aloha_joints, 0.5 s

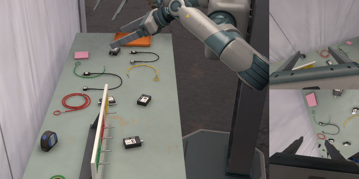R joints 67 30 -39 110 -103 84 -23, 651 -46 287, 36 65 -66, -92 15 -35, 98. L joints 74 111 -37 138 90 -60 -143, 440 480 418, 86 -3 -51, -4 -100 0, 128. Torso joints 643. Base. Camera 97 1801 1055, 18 -82 -54, -98 -21 -1
[1.290, 1.938, -0.645, 2.409, 1.573, -1.040, -2.495, 1.00, 1.174, 0.526, -0.674, 1.928, -1.805, 1.473, -0.405, 0.77, 0.643, 0.000, 0.000, 0.000]

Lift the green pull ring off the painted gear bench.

[1.291, 1.939, -0.645, 2.409, 1.574, -1.040, -2.495, 1.00, 1.109, 0.433, -0.730, 1.467, -1.711, 1.404, -0.783, 0.30, 0.643, 0.000, 0.000, 0.000]
